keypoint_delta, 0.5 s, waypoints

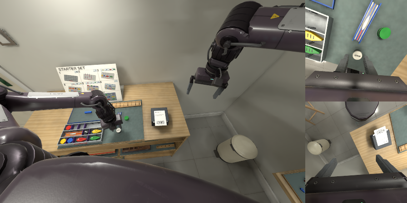R 228 366 323, 0 100 0, -97 0 23, 110. L -236 649 271, 0 100 0, 93 0 36, 41. Base. Camera 1553, 0 80 60, 100 0 0

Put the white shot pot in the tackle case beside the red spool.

R499500500 L505501499500499501500499501 B500500500
